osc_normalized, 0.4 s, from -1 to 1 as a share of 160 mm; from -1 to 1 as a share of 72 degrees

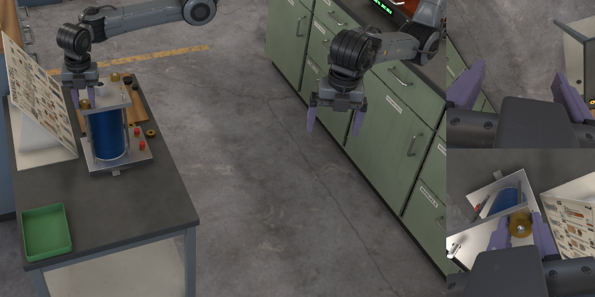R 277 -726 267, 0 0 -100, 25 -97 0, 32. L 460 -55 417, 0 0 -100, 0 -100 0, 94. Base. Camera 1428 -232 1191, -74 -6 -67, -11 99 4

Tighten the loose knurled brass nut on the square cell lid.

[-0.004, 0.003, -0.002, 0.004, -0.001, -0.706, 0.46, 0.000, 0.000, 0.000, 0.000, 0.000, 0.000, -1.00, 0.000, 0.000, 0.000]
